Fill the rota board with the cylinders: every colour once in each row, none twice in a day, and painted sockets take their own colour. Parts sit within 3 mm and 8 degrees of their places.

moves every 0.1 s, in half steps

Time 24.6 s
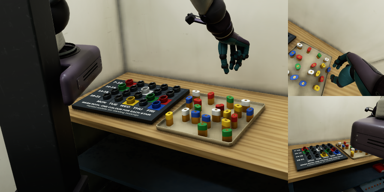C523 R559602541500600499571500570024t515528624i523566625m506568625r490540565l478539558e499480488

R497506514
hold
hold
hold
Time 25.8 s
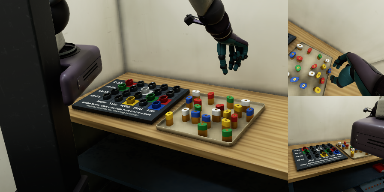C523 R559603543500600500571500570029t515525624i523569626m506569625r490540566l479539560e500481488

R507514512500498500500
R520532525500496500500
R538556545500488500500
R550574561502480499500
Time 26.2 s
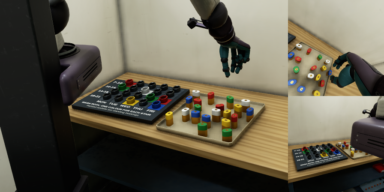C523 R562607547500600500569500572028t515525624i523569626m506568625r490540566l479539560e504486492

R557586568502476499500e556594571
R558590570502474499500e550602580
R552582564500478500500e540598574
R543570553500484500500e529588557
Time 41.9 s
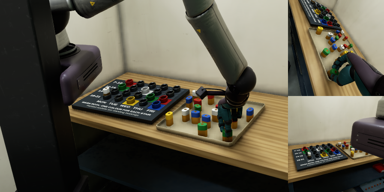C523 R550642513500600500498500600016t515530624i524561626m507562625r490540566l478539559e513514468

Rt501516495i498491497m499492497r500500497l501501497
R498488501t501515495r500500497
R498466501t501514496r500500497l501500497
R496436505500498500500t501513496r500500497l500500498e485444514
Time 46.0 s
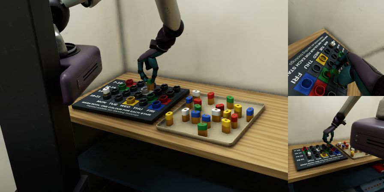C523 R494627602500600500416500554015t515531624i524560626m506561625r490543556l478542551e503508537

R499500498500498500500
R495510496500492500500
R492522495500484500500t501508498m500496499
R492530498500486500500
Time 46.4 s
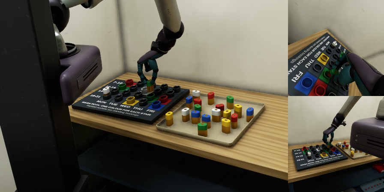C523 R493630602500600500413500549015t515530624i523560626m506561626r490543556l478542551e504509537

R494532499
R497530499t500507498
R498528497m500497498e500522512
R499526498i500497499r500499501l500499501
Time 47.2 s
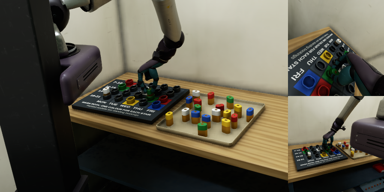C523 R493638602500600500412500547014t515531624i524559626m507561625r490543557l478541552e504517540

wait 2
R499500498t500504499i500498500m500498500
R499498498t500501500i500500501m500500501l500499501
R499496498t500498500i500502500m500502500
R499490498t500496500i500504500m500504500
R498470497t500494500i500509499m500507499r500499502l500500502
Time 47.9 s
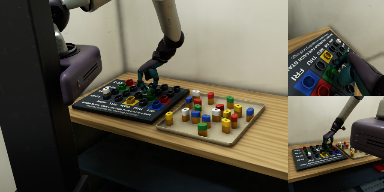C523 R493638602500600500412500547019t515528624i524561626m507563626r490543556l478541552e504517540

R501450490r500498505l500500503
R508440464500502500500t500499500i500505500r500499504l500499503
R517444433500504500500r500497504l501498504
R527460400500506500500i499500500r500498504
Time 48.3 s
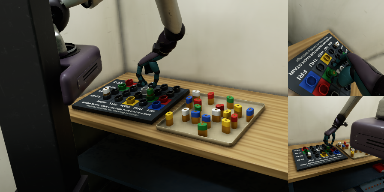C523 R494630599500600500412500548029t515524624i524569625m507568625r490541561l478540555e504508535

R533476380500508500500l501499504
R536490369500510500500r500500502l500500502
R536496366500510500500r500500502l500500502e519470410
R536500369500510500500
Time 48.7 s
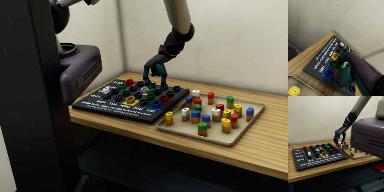C523 R501626575500600500415500553028t515525624i523569625m507569625r490539565l478539559e509501519

R533504373498508501500r500501501
R530512389500506500500
R523522410500504500500
R514532439
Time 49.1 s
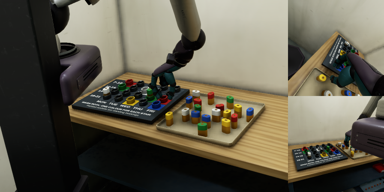C523 R506628556500600501418500557028t515525624i523569625m507569625r490540566l478539560e511500505

R508536467
R503532486
R500524496
hold
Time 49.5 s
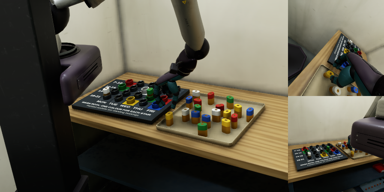C523 R508634551500600500418500557028t515525624i523569625m507569625r490540566l478539560e514504503

hold
hold
hold
R502512499
R504526500
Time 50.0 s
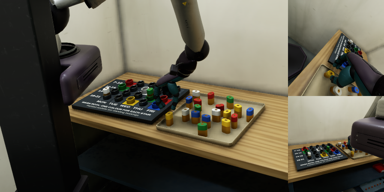C523 R508635551500600500418500557028t515525624i523569625m507569625r490540566l478539560e514505503

R503534501
R500536500
R499530498
R499524498
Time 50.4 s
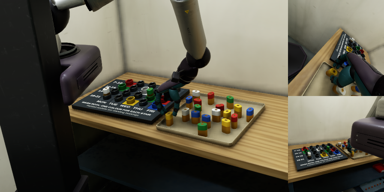C523 R508641552500600500418500557028t515525624i523569625m507569625r490540566l478539560e516511504

R497514499
hold
hold
hold
Rt500505500i500496500m499496500
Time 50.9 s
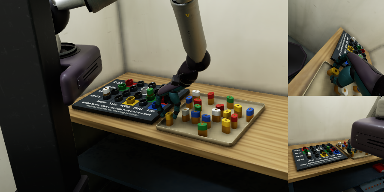C523 R508643552500600500418500557028t515525624i523569625m507569625r490540566l478539560e516513504

hold
Ri500495500m500496500
Rt500504500i500495500m500496500
Rt500504500m500496500
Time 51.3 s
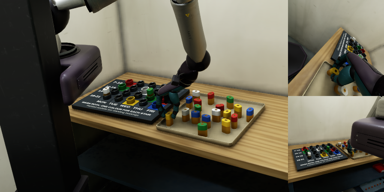C523 R508643552500600500418500557018t515530624i523563625m506564625r490540566l478539560e516512504

Rt501505498i500498499m500498499
Rt501513496i499495498m500495498r500500497l501501498
Rt502518494i499492497m500493497
R499494498t502518494m499492496r500500497l501500497
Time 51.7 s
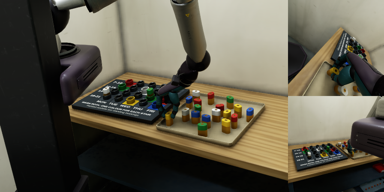C523 R508643552500600500418500557015t515533624i523562625m506563625r490540564l479540558e516513504

R499476498i499491497r500500497l501500498
R497452499t502518494i498489497m499490496r500500497l500500498
R492426505m500491497r500500497l500500498e474432504
R485408517r500500497l500500498e466420510
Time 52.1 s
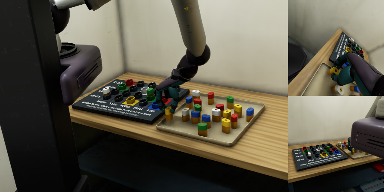C523 R508637552500600500418500557014t515533624i523562625m506562625r490540560l479540555e514507504

R467414542e464428525
R448432571500498500500t501517495i499491497m500492497r500501497l500501498e468448539
R433458592t501516495i499492497m500493497l500501498
R424478605t501515495l500501498
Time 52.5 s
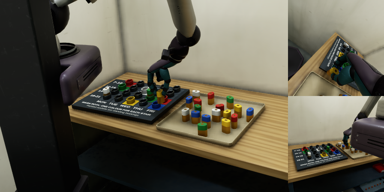C523 R501624562500600500417500556014t515532624i523562625m506562625r490541557l479540553e509496510

R422490608t501514496i499493498m500494498r499501499
R420494609500498500500t501513496l500501499
R420496609r499502499
R420496609t501512496i499494498
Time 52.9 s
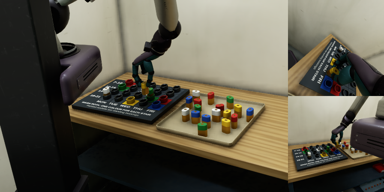C523 R489623579500600500417500555015t515532624i523562625m507562625r490542556l478541551e505497524

R420496609m499494497
R420494609t501511497
R421494611
R422496608500498500500t501512496
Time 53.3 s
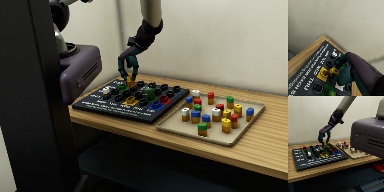C523 R474623601500600500417500555015t515532624i523562625m506562625r490543556l478542551e498499538

R422498606t501514496i499493498e443518586
R425498602
R434502591
R447510574
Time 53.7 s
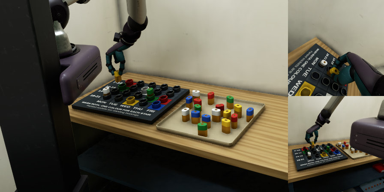C523 R461623619500600499416501554015t515532624i523562625m506562625r490543556l478542551e488503552

R464520548
R479526527
R491526513
R498520504
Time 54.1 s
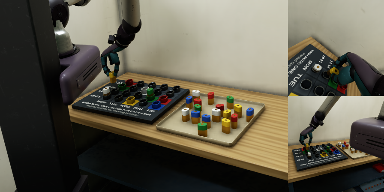C523 R456627626500600499416501555015t515532624i523562625m506562625r490543556l478542551e485508558

hold
hold
hold
hold
R501512497
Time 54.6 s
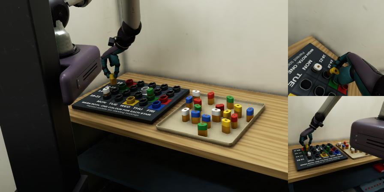C523 R456629627500600500416500555015t515532624i523562625m506562625r490543556l478542551e485509558

R501524497
R501532497500502500500t501512496
R501532497
R500532496
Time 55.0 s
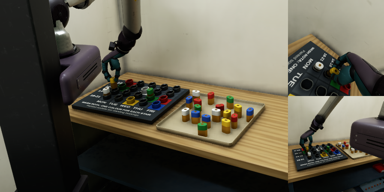C523 R456634627500600499417500555015t515532624i523562625m506562625r490543556l478542551e486513559

R501530497502500499500
R501530497t501514496
R499526498
R499518498
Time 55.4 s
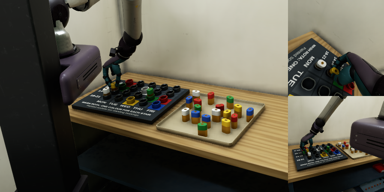C523 R456639626500600500417500555015t515532624i523562625m506562625r490543556l478542551e487518560

hold
hold
hold
R499504498t500507498i500496499m500497499
R499502498t500501500i500500501m500500501
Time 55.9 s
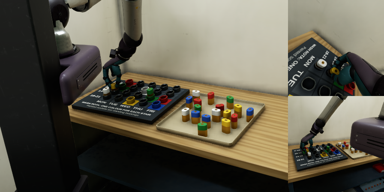C523 R456640626500600500417500555015t515531624i524562625m506562624r490543556l478542551e487519560

R499498498t500498500i500502500m500502500
R499490498t500496500i500504500m500504500
R501470497t500496500i500505500m500505500
R505450492500502500500i500504500m500503500
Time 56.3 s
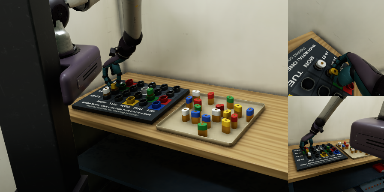C523 R456638627501600500417500555023t515528624i524566626m506566625r490543556l478542551e487517560

R520440471500510500500r500499504l501498502
R539440445500518500500t500499500m500501500l501498503
R559456418500528500500i500501500r500498507l501498504e547442425
R574472399501534502500l500499505e560454408
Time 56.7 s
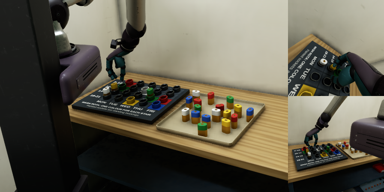C523 R463628617501600500424500565026t515526624i523568625m506568625r490541562l479539555e492507551

R582488389501538502500r500501503e567470396
R585496387500538500500r500500502l500500503e569482388
R585498387500538500500r500500502e565490381
R585498387498538501500r500499502l501500502e557494377
